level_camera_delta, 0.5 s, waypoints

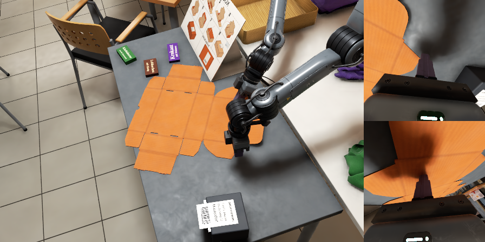R 90 1032 858, -48 84 -27, 7 -27 -96, 0. L 80 1003 624, 0 100 -3, 9 -3 -99, 0. Base. Camera 1052, -9 79 61, 99 11 0

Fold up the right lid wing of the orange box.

R505506501500500499500 L473512486500528499500 B500500500
